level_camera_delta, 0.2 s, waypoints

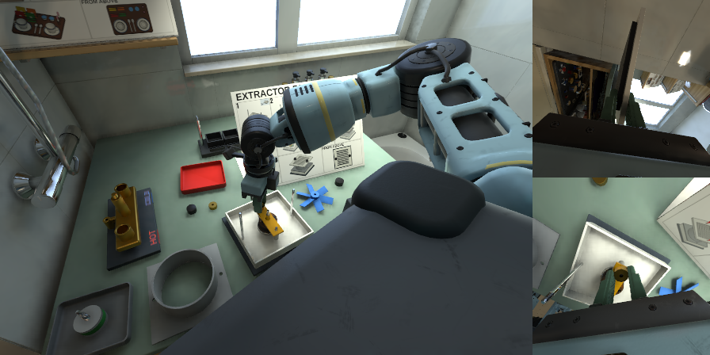R -16 487 416, 0 100 0, 31 0 95, 23. L -417 534 -183, -16 0 99, -1 -100 0, 16. Base. Head -39 43. Camera 557, 0 69 73, 100 0 0

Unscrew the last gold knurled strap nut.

R500501500500501500477 L500500500501500500484 B500500500
